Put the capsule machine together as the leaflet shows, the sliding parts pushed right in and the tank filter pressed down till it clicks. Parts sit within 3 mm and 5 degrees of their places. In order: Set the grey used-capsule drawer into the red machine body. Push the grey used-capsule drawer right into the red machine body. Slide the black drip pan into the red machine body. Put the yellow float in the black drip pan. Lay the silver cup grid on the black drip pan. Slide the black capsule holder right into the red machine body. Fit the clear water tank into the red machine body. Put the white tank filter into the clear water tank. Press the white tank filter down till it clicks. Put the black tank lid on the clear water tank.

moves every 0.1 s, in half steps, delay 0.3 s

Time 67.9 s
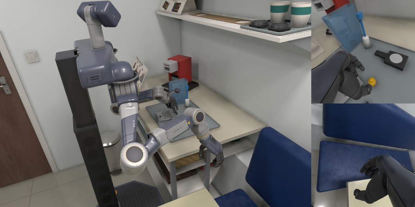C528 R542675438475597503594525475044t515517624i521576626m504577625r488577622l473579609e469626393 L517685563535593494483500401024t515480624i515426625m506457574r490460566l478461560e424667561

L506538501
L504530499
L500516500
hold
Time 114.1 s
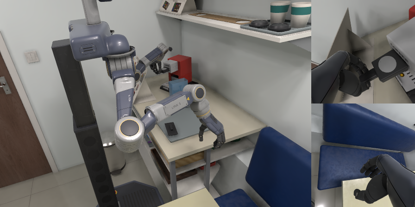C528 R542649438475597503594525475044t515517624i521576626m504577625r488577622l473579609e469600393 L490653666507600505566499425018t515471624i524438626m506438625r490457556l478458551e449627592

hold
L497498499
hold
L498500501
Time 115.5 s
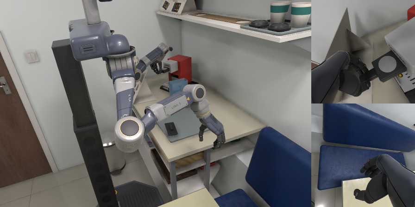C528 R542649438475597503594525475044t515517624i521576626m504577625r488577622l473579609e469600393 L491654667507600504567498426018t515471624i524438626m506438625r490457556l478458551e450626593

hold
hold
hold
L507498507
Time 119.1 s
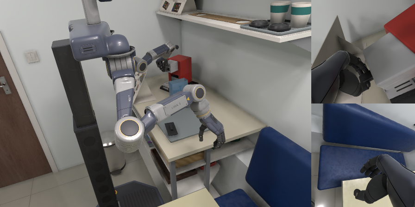C528 R542649438475597503594525475044t515517624i521576626m504577625r488577622l473579609e469600393 L502654677506600504567499426018t515471625i524438626m507438625r490457556l478458551e460614601

Lt500503500i500496500m500496500
Lt500503500i500495500m500496500
Lt501506499i500492499m500494500r500501502l500501501
Lt501503500i500494499r500502506l501502505
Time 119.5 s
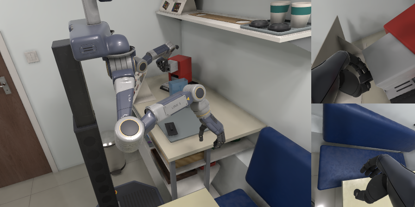C528 R542649438475597503594525475044t515517624i521576626m504577625r488577622l473579609e469600393 L503654677506600504567499426023t514474625i524436626m506436625r490457556l478458551e460614601

Li500497499m500497500r500502504l500501504
Lr500501506l501501506
L495494496t500499500r500501505
L485480488r500501505l501501504
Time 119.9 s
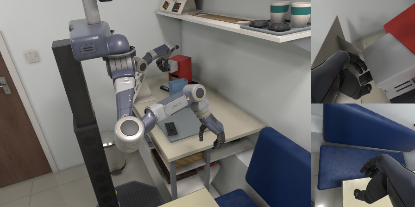C528 R542649438475597503594525475044t515517624i521576626m504577625r488577622l473579609e469600393 L503654677506600504567499426035t515479624i524428625m507429625r490459560l478460554e460614601

L475466480r500500502l500500502
L472462475r500500501l500500501
L472464473499502498500
L486476468496508498500
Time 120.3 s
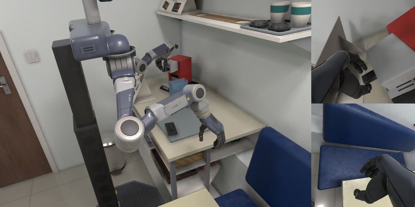C528 R542649438475597503594525475044t515517624i521576626m504577625r488577622l473579609e469600393 L501651676507600504567499426034t515478624i524429625m507429625r490460565l479461559e459615601

L502490460492512498500
L519500437489518498500
L528506415487522494500
L530506404488524493500
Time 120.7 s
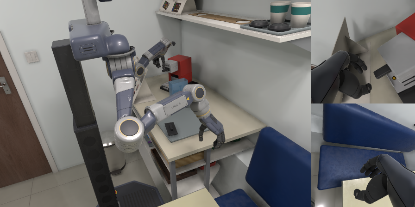C528 R542649438475597503594525475044t515517624i521576626m504577625r488577622l473579609e469600393 L497645668508600501563496422034t515478624i524429625m507429625r490460566l478461559e455621597

L529504402490522492500
L526504401492522491500
L522504399492522491500
L519504399492522491500
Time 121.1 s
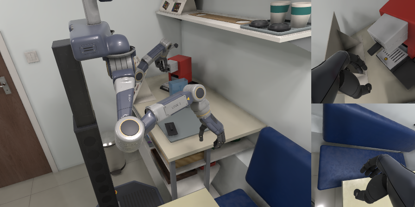C528 R542649438475597503594525475044t515517624i521576626m504577625r488577622l473579609e469600393 L504646647512599491548486413034t515478624i524429625m507429625r490460566l478461559e453627588

L518504400493520490500
L514504397495520489500e472522465
L507504397497522488500
L498508398498522487500
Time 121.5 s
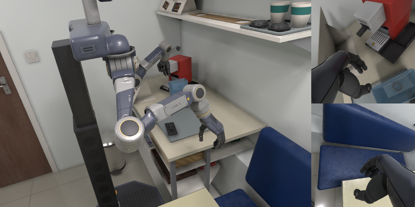C528 R542649438475597503594525475044t515517624i521576626m504577625r488577622l473579609e469600393 L509647628517597485534480408034t515478624i524429625m507429625r490460566l478461559e450632581

L488510398500522486500
L474516402499524484500
L459524409498526482500
L443532418498526482500
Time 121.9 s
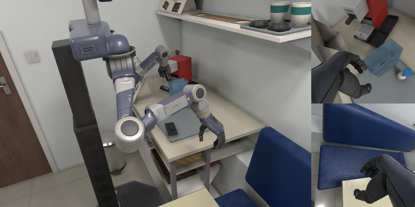C528 R542649438475597503594525475044t515517624i521576626m504577625r488577622l473579609e469601393 L510648604523595481517477404034t515478624i524429625m507429625r490460566l478461559e442637572

L434536426499526484500
L428538435498526487500
L424540440498528489500
L422540444495528496500
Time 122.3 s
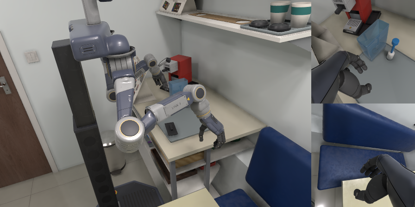C528 R542649438475597503594525475044t515517624i521576626m504577625r488577622l473579609e469601393 L499655582531591474492475403034t515478624i524429625m507429625r490460566l478461559e413641554

L423540453493530504500
L430536470491530511500
L438532486488528518500
L445530500487526520500
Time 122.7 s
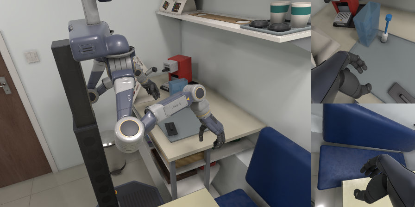C528 R542649438475597503594525475044t515517624i521576626m504577625r488577622l473579609e469601393 L484662571529589466473474407034t515478624i524429625m507429625r490460566l478461559e392633542

L449528510487524523500
L452526518486522526500
L455524523486522526500
L456520527485522524500
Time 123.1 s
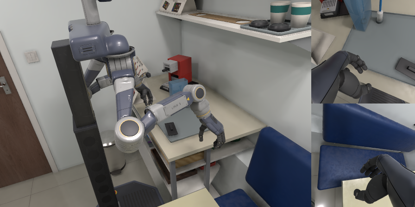C528 R542649438475597503594525475044t515517624i521576626m504577625r488577622l473579609e469601393 L469670568506588453458459419034t515478624i524429625m507429625r490460566l478461559e384627538

L458518530484522523500
L462516530484520520500
L469514525488518518500
L479512519491514511500
